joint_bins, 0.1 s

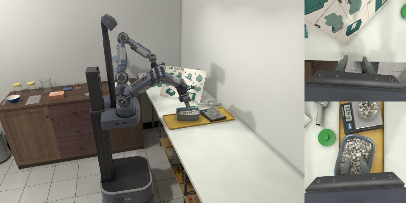R joints 22 45 39 100 -73 46 48, 552 -161 103, 35 5 -94, 14 -99 0, 26. L joints -8 7 -14 120 -25 44 8, 389 280 183, 17 0 -98, 0 -100 0, 46. Torso joints 579. Base. Camera 47 -1743 935, 12 90 -43, 99 -16 -4

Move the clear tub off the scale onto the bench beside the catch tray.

128 132 128 117 131 129 119 153 128 128 128 128 128 128 128 107 128 128 128 128
